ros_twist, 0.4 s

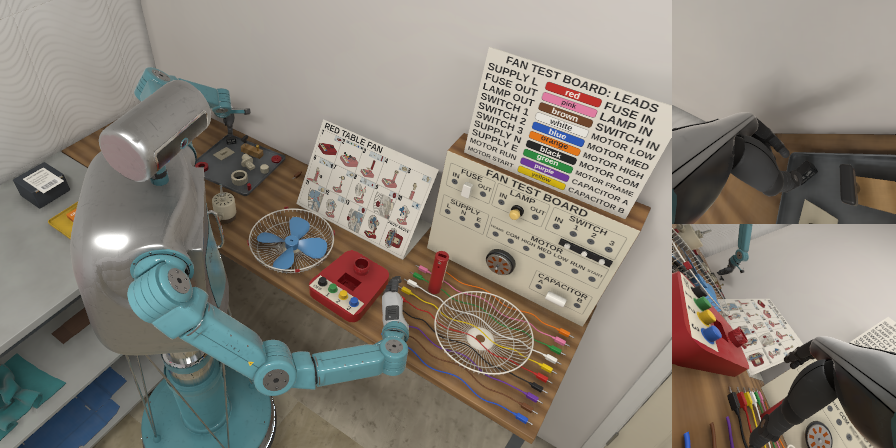R 594 -94 93, 40 59 -70, 1 76 65, 96, tips 15 -12 123, 21 106 124, 4 106 125. L 172 795 63, 0 0 -100, 4 -100 0, 15, tips 15 -26 125, 15 -68 125, 7 -43 74. Base. Camera 265 -932 1281, 13 69 -71, 99 -16 2

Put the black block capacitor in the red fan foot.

right_twist: {linear: {x: 0.000, y: 0.000, z: 0.000}, angular: {x: 0.00, y: 0.00, z: 0.00}}
right_gripper: {position: 0.096}
right_thumb: {thumb_x: 0.000, thumb_y: 0.000, thumb_z: 0.000}
right_index: {index_x: 0.000, index_y: 0.000, index_z: 0.000}
right_middle: {middle_x: 0.000, middle_y: 0.000, middle_z: 0.000}
left_twist: {linear: {x: -0.001, y: -0.002, z: -0.061}, angular: {x: 0.00, y: 0.00, z: 0.00}}
left_gripper: {position: 0.015}
left_thumb: {thumb_x: 0.000, thumb_y: 0.000, thumb_z: 0.000}
left_index: {index_x: 0.000, index_y: 0.000, index_z: 0.000}
left_middle: {middle_x: 0.000, middle_y: 0.000, middle_z: 0.000}
cmd_vel: {linear: {x: 0.000, y: 0.000}, angular: {z: 0.000}}
